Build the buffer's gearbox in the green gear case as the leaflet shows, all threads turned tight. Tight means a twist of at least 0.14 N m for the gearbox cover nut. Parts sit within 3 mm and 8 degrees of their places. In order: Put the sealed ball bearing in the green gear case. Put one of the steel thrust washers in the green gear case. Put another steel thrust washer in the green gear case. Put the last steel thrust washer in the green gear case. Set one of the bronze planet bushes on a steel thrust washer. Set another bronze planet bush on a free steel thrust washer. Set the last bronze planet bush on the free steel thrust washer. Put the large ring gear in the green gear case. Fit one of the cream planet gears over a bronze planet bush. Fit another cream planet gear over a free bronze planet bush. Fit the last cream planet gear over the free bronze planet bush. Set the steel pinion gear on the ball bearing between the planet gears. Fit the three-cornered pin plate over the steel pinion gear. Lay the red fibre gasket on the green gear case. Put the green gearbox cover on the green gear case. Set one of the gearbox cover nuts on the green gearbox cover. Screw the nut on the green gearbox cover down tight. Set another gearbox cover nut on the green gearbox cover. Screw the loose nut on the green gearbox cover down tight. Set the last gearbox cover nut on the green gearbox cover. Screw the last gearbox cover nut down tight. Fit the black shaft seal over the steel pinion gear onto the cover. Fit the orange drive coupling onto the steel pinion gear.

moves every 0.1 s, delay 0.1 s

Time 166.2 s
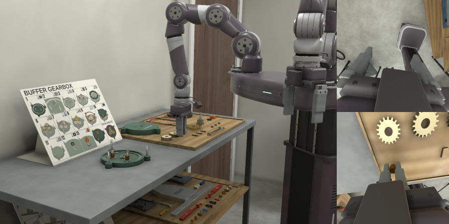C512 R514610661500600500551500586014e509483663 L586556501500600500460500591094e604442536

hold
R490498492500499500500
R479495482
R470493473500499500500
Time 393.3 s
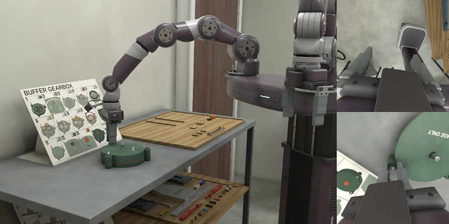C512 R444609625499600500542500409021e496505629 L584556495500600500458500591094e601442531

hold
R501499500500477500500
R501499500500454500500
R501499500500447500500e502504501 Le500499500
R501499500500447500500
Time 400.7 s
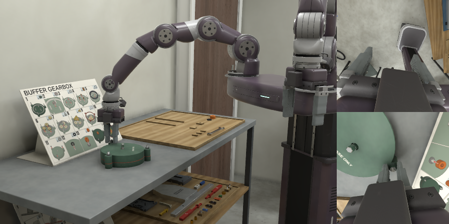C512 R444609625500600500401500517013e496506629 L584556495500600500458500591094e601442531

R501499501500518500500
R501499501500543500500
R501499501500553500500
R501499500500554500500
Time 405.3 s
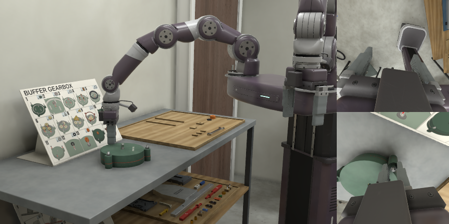C512 R444609625500600500478500597021e496506629 L584556495500600500458500591094e601441530

R501499500500446501500
R501498501500445500500
R501499501500446500500
R501499500500450500486
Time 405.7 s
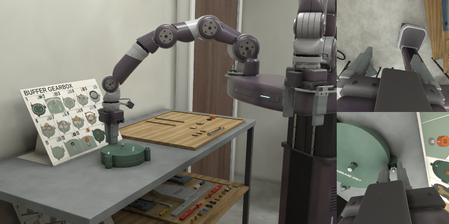C512 R444609625500600499413500549021e496506630 L584556495500600500458500591094e601441530

R501499500500467500500
R501499500500489500500
R501499500500518501500
R501499500500543500500
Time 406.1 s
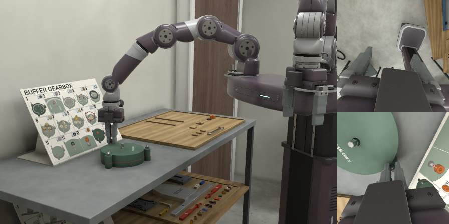C512 R444609625500600499401500516012e496506630 L584556495500600500458500591094e601441530

R501499500500553500500
R501499500500554500500
R501499500500554500500
R501499500500554500500
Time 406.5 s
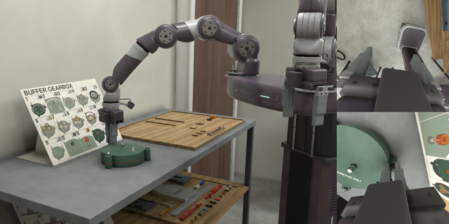C512 R444609625499600500435500576012e496506629 L584556495500600500458500591094e601441530

R501499500500554500500
R501499500500554500500
R501499500500554500500
R501499499500554500500
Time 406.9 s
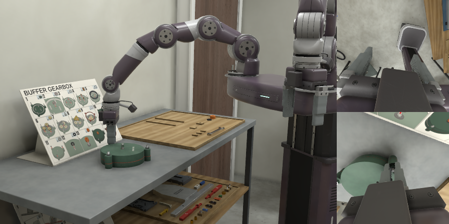C512 R444609625499600500513500599012e496506629 L584556495500600500458500591094e601441530

R501499499499554500500
R501499499499554500500
R501499499500555500500
R501499499500554500500
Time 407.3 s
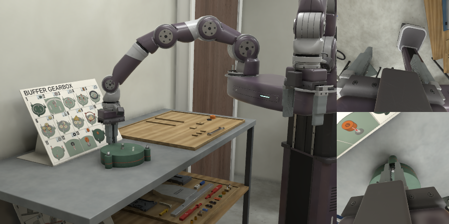C512 R444609625500600500582500557012e496506629 L584556495500600500458500591094e601441530

R501499499500554500500
R501499499500554500500
R501499499500555501500
R500499499500554501500
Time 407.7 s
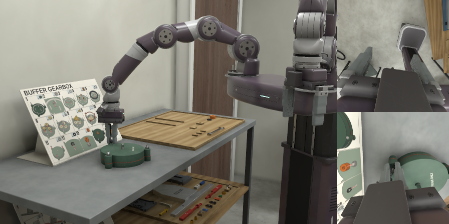C512 R444610625500600500598500478012e496506629 L584556495500600500458500591094e601441530

R500499499500549500500
R500499499500543500500
R500499499500529501500
R500499499500513501510
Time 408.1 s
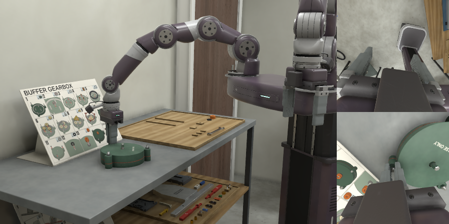C512 R444610625500600500551500414012e496506629 L584556495500600500458500591094e601441530

R500499499499507500509
R501499500500504500500
R501499501500502501500
hold
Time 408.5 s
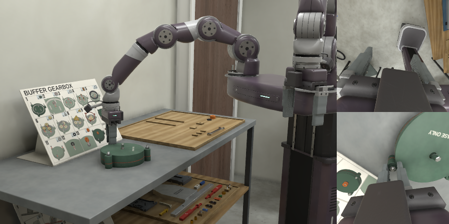C512 R444610625500600500543500409021e496506629 L584556495500600500458500591094e601441530

R501499500500500500500
R501499500
hold
hold
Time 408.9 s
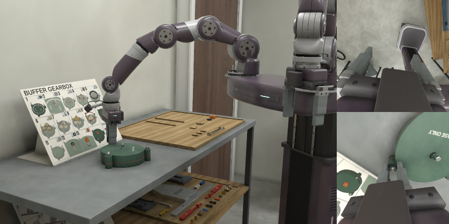C512 R444610625500600500542500409021e496506629 L584556495500600500458500591094e601441530

R501499500500477500500
R501499500500454500500
R501499500500447500500
R501499500500446500500
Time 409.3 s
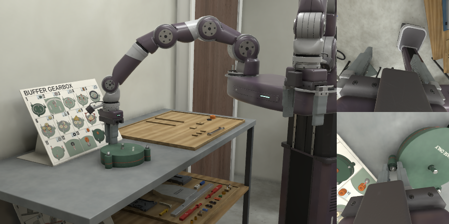C512 R444610625500600500583500445021e496506629 L584556495500600500458500591094e601441530

R501499501500446500500
R501499501500446500500
R501499500499446500500
R501499500499447500500
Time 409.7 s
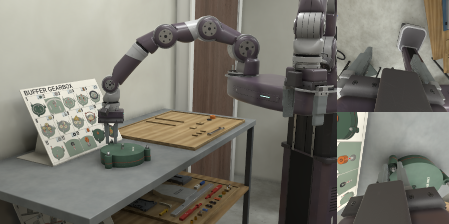C512 R444610625500600500599500514021e496506629 L584556495500600500458500591094e601441530

R501499500500446500500
R501499500500446500500
R502499500500446500500
R502499501500446500500
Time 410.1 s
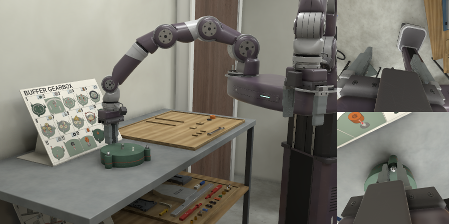C512 R444610625500600499557501582021e496506629 L584556495500600500458500591094e601441530

R501499501500446500500
R501499500500447501500
R501499500500446501500
R501499500500447500500
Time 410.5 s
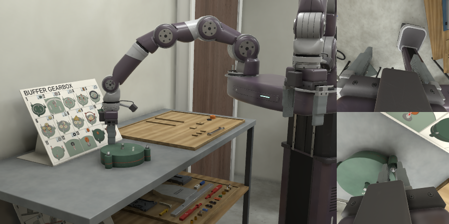C512 R444610625499600500468500595021e496505629 L584556495500600500458500591094e601441530

R500499500500447500500
R501499500500446500500
R501499500500446500500
R501499501500450500486
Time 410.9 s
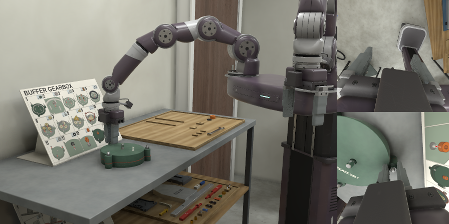C512 R444610625500600499409500541021e496506629 L584556495500600500458500591094e601441530

R501499501500466500500
R501499500500484501500
hold
hold
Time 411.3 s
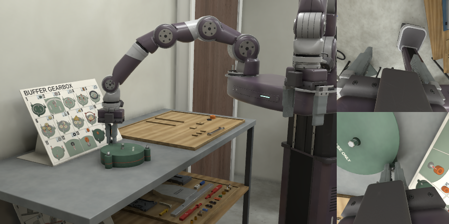C512 R444610625499600499400499509012e496506629 L584556495500600500458500591094e601441530

R501499500500523500500e502504500 Le500500499
R501499500500546500500
R501499500500554500500
R501499500500554500500
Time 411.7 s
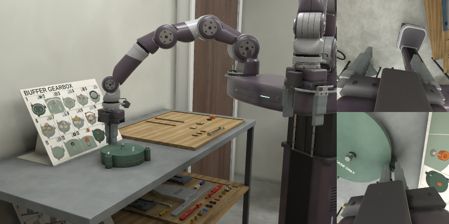C512 R444610625499600500420500561012e497506629 L584556495500600500458500591094e601441530

R501499500500554499500
R501499500500554499500
R501499500500554500500
R502499500500555500500
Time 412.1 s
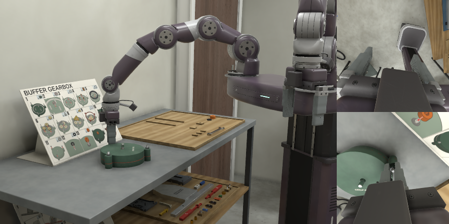C512 R444610625500600500481500598012e496507629 L584556495500600500458500591094e601441530

R502499500500555500500
R502499499500554500500
R502499499500554500500
R501499499500555500500
